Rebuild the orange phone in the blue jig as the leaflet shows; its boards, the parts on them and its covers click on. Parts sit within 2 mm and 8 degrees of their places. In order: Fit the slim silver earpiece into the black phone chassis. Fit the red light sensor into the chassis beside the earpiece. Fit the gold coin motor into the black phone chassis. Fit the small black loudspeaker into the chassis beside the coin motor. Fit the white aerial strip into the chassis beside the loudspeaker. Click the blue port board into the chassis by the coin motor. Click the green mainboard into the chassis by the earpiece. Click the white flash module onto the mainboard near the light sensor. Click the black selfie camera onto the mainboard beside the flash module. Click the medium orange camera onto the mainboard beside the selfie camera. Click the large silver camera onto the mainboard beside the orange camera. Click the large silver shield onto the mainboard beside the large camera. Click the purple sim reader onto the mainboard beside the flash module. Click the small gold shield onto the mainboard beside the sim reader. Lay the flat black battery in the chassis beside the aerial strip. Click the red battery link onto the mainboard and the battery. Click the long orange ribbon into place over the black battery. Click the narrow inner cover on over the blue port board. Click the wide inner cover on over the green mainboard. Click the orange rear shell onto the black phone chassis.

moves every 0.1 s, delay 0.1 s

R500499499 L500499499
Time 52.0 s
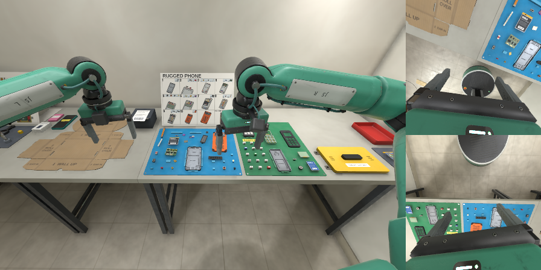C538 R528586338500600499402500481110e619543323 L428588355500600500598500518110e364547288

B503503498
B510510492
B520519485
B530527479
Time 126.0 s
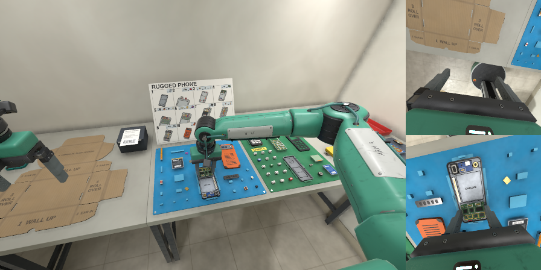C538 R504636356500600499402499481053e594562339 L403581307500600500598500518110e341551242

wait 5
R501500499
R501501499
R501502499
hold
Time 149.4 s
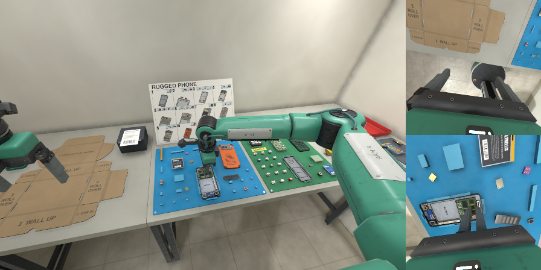C538 R505637360499600500481500598011e595567338 L403582307500600500598500518110e340551242

R501496499
R501495500
R501496500500500500507
R501497499
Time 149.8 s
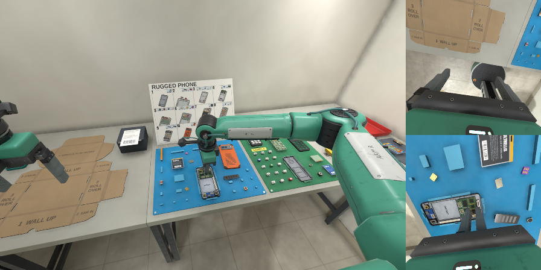C538 R505636360499600500481500598017e595566338 L403582307500600500598500518110e340551242

hold
hold
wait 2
R500499500500500500482
hold
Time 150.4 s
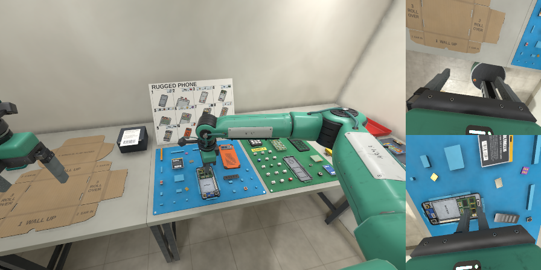C538 R505636360499600500481500598017e595566338 L403582307500600500598500518110e340551242

R501499499
hold
R502500499
hold
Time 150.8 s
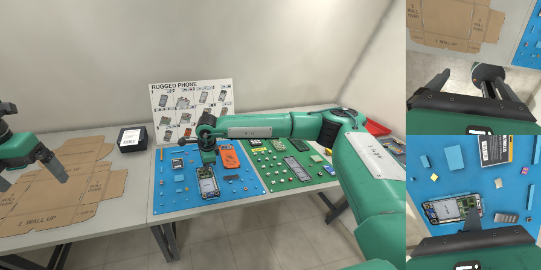C538 R505636360499600500481500598000e595566338 L403582307500600500598500518110e340551242

R503502500
R502503500e500500500
R501505499e500500500
R501506499
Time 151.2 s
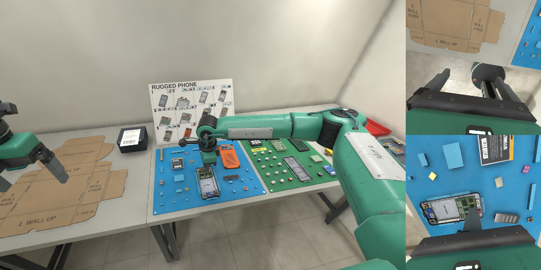C538 R505637360499600500481500598000e595566338 L403582307500600500598500518110e340551242

R501507499
hold
hold
hold
hold
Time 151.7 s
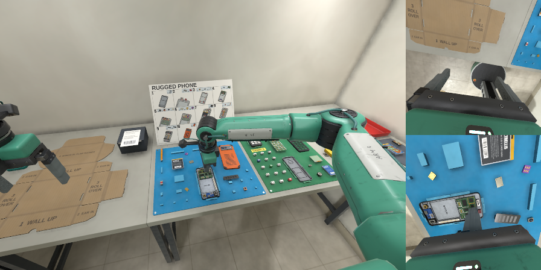C538 R505638360499600500481500598000e595567339 L403583307500600500598500518110e340551243

R501503499
R501500499
R501494499
R501489498500500500523
R502488498
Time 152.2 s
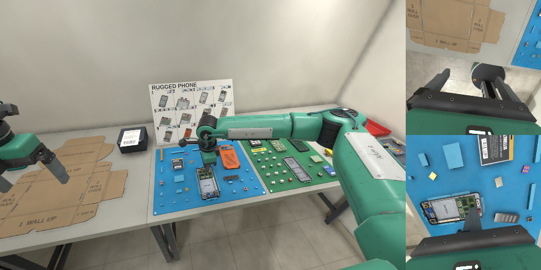C538 R506636360500600500481500598000e595566338 L403583307500600500598500518110e340551242

R504491496
R512495492
R523498486
R534500480
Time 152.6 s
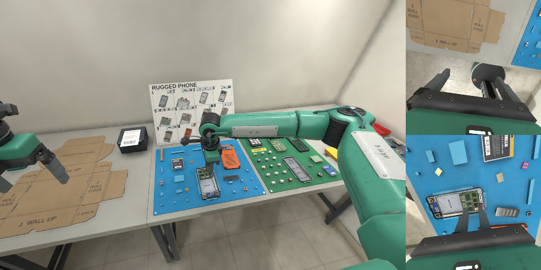C538 R511633356500600500481500598023e601564336 L403583307500600500598500518110e341551242

R542500474
R546500472
R547500471
R544500474
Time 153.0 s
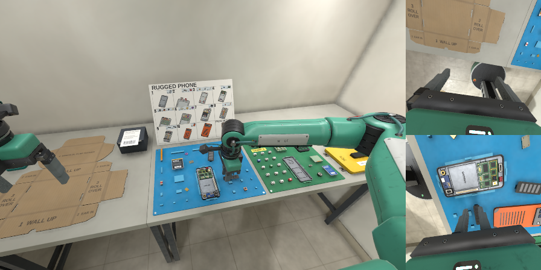C538 R527633346499600500481500598023e614564328 L403582307500600500598500518110e340551242

R538500477e535496473
R527501483
R515502490
R507502496
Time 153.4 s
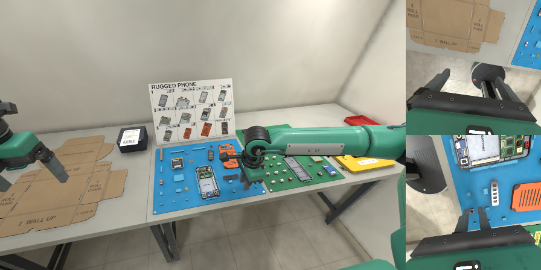C538 R541633338499600500481500598023e630563316 L403581307500600500598500518110e340551243

R502502498
hold
hold
hold
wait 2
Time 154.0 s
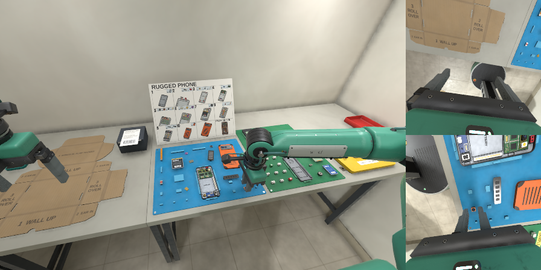C538 R542634337500600500481500598023e631563315 L403582307500600500598500518110e340551242

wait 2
R501501500500500500493
R500502500
R500504499
R500505499
R501504499
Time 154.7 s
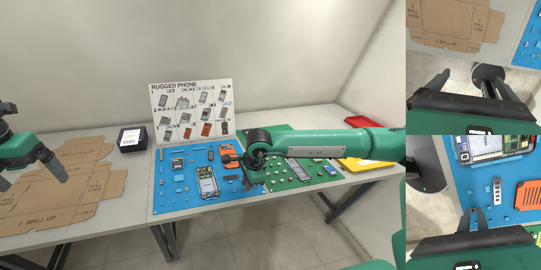C538 R542635337500600499481500598016e631564316 L403582307500600500598500518110e340551242

R501503499
hold
R500500499
R500499499500500501493
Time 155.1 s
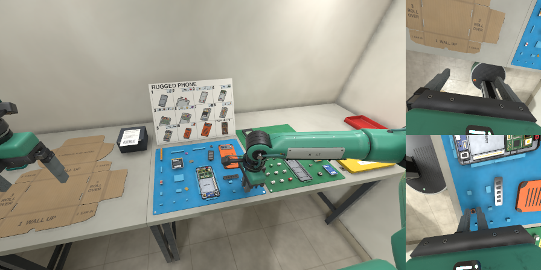C538 R542636337500600499481501598016e631564316 L403582307500600500598500518110e340551242

hold
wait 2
R500500499500500500497
hold
hold
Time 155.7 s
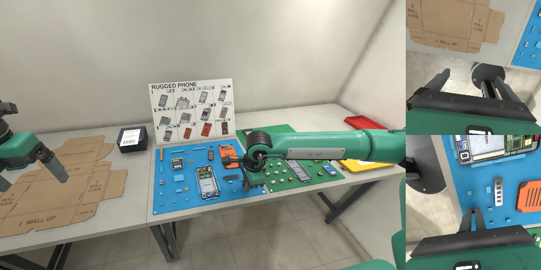C538 R542637337499600499481501598010e631564315 L403582307500600500598500518110e340551243

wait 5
R500498499
R499496500
R496494501
R491493504
R481494510
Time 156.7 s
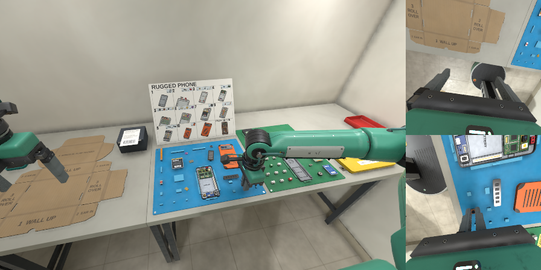C538 R540635338499600499481500598010e630564316 L403582307500600500598500518110e340551243

R472496515
R464498519
R459499521
R457499522501500500500e457499527
